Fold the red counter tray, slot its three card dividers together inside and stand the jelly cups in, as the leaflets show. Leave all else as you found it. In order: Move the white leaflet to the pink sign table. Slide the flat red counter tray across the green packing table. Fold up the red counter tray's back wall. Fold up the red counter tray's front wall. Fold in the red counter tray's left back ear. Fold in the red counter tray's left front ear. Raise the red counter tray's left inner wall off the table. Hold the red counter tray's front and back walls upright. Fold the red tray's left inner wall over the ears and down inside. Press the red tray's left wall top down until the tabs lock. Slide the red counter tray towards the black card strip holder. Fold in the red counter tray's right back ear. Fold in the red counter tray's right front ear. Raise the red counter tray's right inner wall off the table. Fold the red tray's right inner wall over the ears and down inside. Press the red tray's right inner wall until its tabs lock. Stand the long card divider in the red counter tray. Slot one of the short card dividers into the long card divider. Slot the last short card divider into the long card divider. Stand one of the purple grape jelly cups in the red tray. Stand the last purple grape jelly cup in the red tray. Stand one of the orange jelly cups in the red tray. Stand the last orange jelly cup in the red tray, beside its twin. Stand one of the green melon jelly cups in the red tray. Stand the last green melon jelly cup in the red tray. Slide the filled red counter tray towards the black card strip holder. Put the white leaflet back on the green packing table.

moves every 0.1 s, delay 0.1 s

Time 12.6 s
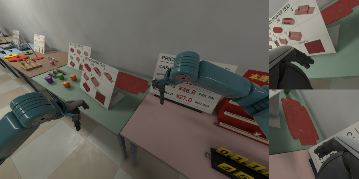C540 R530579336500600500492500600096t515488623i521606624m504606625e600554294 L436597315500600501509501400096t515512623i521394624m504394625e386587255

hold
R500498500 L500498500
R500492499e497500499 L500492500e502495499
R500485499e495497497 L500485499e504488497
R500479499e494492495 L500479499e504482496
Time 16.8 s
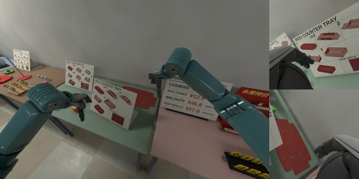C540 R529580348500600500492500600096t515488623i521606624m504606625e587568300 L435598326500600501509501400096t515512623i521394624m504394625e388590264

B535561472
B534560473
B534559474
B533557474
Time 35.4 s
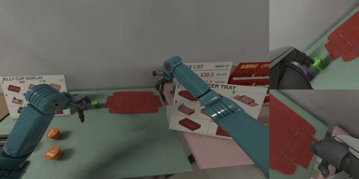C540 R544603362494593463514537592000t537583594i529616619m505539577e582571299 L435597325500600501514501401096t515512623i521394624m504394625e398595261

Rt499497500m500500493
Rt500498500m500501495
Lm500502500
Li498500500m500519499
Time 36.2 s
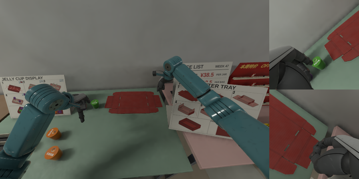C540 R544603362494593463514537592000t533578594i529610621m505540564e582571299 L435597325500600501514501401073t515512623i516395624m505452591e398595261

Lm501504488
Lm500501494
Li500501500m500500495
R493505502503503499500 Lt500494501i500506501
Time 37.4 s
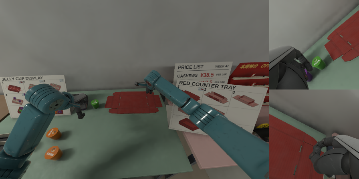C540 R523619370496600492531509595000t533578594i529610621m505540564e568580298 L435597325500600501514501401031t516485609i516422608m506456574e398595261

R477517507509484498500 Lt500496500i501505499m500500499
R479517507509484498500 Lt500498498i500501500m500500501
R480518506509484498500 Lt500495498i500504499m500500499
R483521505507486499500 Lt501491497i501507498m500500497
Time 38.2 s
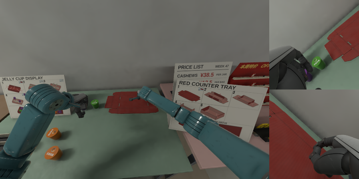C540 R511638375500600508499492600000t533578594i529610621m505540564e563586295 L435597325500600501514501401026t516482606i516424607m506456574e398595261

R501512500
hold
hold
R500500500
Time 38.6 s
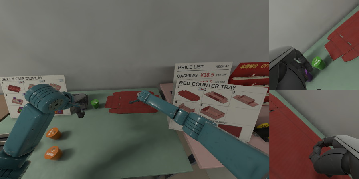C540 R511640375500600509499491600000t533578594i529610621m505540564e563587295 L435597325500600501514501401027t516483606i516424607m506457574e398595261

R500502500
R499510499
R499518499
R500518499
R500512497500498500500
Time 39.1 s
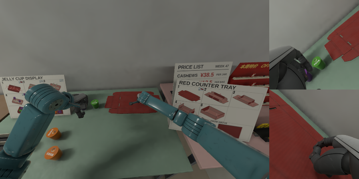C540 R511646375500600508499492600000t533578594i529610621m505540564e561589294 L435597325500600501514501401027t516483606i516424607m506457574e398595261

R501506488500493500500
R502505479500489500500i500499501
R503504474499487500500i500498501
R504503472499486499500
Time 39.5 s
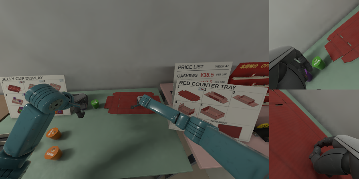C540 R511647370499599510489490599000t533578594i529614619m505540564e569592290 L435597325500600501514501401027t516483606i516424607m506457574e398595261

R503502472499486499500i500494502
R503502472498486500500i500494503
R503502472498486500500e526498493
R504503472498486499500i500493503e525496493
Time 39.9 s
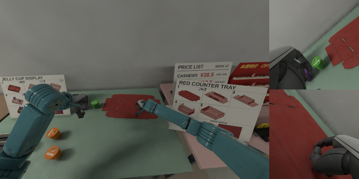C540 R512647359497599510470490595000t533578594i529614620m505540564e580593286 L435597325500600501514501401027t516483606i516424607m506457574e398595261

R503503472499486499500e523496493
R503503472498486499500e521496492
R502503471498485499500i501492503e520496493
R502503471498484499500e519494494
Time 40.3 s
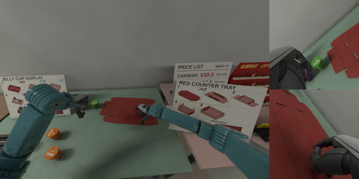C540 R513647348495599509452490587000t533578594i528612621m505540564e589591283 L435597325500600501514501401027t516483606i516424607m506457574e398595261

R501504471498484499500i501492503e518493495
R501504472498484499500
R501504472498484499500i500493502
R502504471498484499500i500494502
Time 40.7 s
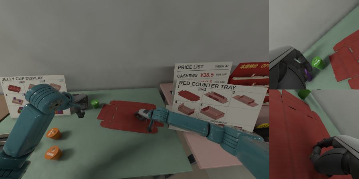C540 R513647337493599508434489574000t533578594i529610622m505540564e596588281 L435597325500600501514501401027t516483606i516424607m506457574e398595261

R501504471498484499500i500494502
R501504471498484498500
R500504472498484498500
R499504472498484498500
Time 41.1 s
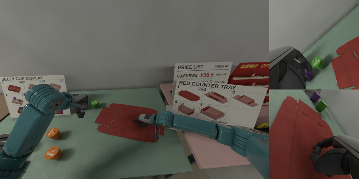C540 R512647327492599507421489560000t533578594i528610622m505540564e600586280 L435597325500600501514501401027t516483606i516424607m506457574e398595261

R498504472499483498500i501494501
R498504471499483498500
R498504471498483498500i502494501
R498504472498483498500i502493502
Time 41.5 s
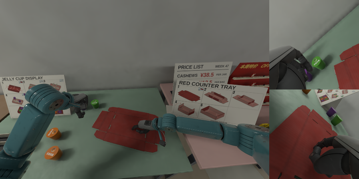C540 R511647315490599505408489538000t533578594i528609621m505540564e603582280 L435597325500600501514501401027t516483606i516424607m506457574e398595261

R497504472499483498500
R498504474499485498500i502493502e499492507
R500504483499490498500
R501504492
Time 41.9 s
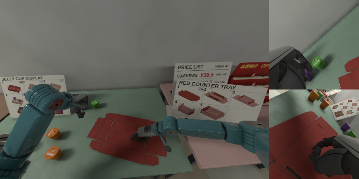C540 R509647305489599502402489519000t533578594i529608621m505540564e604579282 L435597325500600501514501401027t516483606i516424607m506457574e398595261

Ri501493502
Ri501494502
hold
R500505494
R498505487i500495502
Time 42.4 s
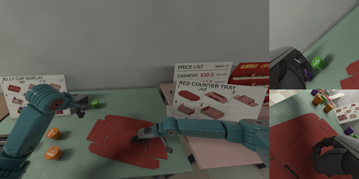C540 R509647304489599502402489517000t533578594i529607622m505540564e604579282 L435597325500600501514501401027t516483606i516424607m506457574e398595261

R497505481
R496505479i501496502
R496505479i502497502
R496504480i502498502
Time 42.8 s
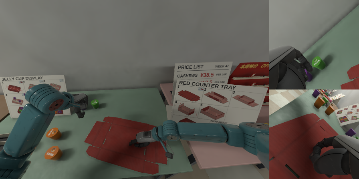C540 R507647298489599502402489517000t533578594i528608622m505540564e604582279 L435597325500600501514501401027t516483606i516424607m506457574e398595261

R497504484
Ri502498501
Ri502496501
hold
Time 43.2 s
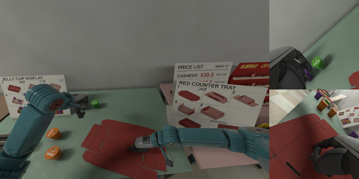C540 R506647293489599502402489517000t533578594i529611622m505540564e604584278 L435597325500600501514501401027t516483606i516424607m506457574e398595261

Ri502497501
R501501498i502497501
R501488498i502497501
R501474499
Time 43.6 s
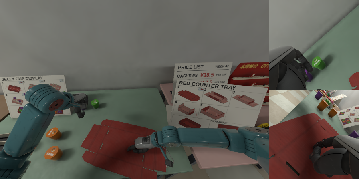C540 R506645293490599501402490517000t533578594i530609622m505540564e604583278 L435597325500600501514501401027t516483606i516424607m506457574e398595261

R500465500i499499500
R500464500i498501499
R500464500
R500468500i499502499
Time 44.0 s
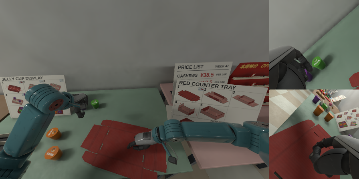C540 R506630293491600502402491516000t533578594i529609622m505540564e606578281 L435597325500600501514501401027t516483606i516424607m506457574e398595261

R500480500
hold
hold
hold
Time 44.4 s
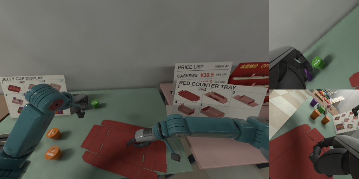C540 R507625293491600501402491516000t533578594i529610621m505540564e606575282 L435597325500600501514501401027t516483606i516424607m506457574e398595261

hold
B498500500
B490500500
B475501501
B460502501
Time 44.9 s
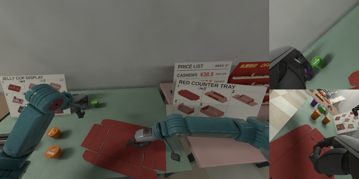C540 R506626292491600501402491516000t533578594i529610621m505540564e606575280 L435597324500600501514501401027t516483606i516424607m506456574e398595259

B450502501
B448502502
B453501502
B464501501
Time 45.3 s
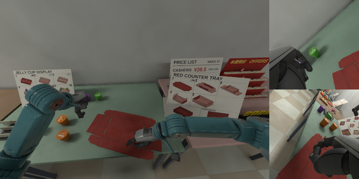C540 R506625293491600502402491516000t533578594i529610621m505540564e606576282 L435597325500600501514501401027t516483606i516424607m506456574e398595261

B479501500
hold
hold
hold
